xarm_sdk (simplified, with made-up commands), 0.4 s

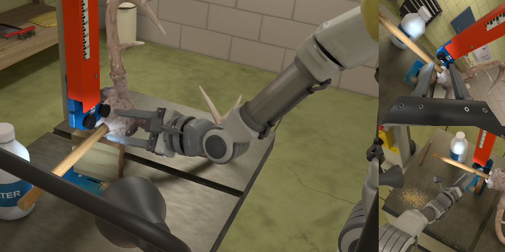R 416 304 183, 82 51 -26, 51 -45 73, 39. Camera -325 532 660, 76 -39 -52, -41 -91 8
arm.set_servo_cartesian([415.8, 304.3, 182.8, 109.7, -39.0, 108.9])
arm.set_gripper_position(416)

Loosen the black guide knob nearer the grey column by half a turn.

arm.set_servo_cartesian([435.9, 323.4, 169.6, 93.0, -43.7, 128.3])
